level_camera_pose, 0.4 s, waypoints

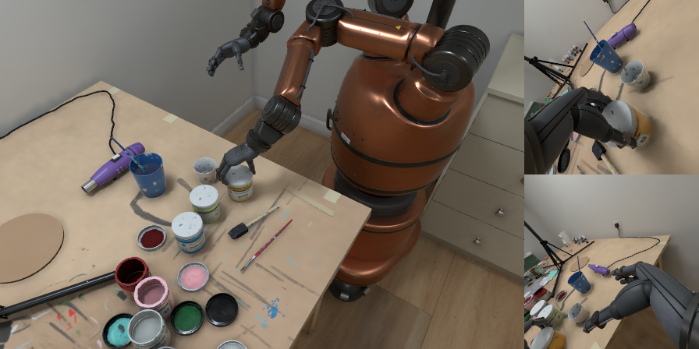R -108 569 944, -13 35 -93, -96 18 20, 81, tips 13 -10 103, 18 89 104, 3 90 105, -11 90 102. L -64 706 653, -1 100 1, 98 0 22, 64, tips 14 1 106, 17 -76 106, 2 -77 105, -11 -74 103. Camera 784, 0 74 68, 100 0 0
R473642486487535407404518520081t500500500i500500500m500500500r500500500 L484676413499600501598500522064t500500500i500500500m500500500r500500500

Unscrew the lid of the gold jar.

R475645483 L485668415500600501600500509050t498464497i499522498m501513498r501505500
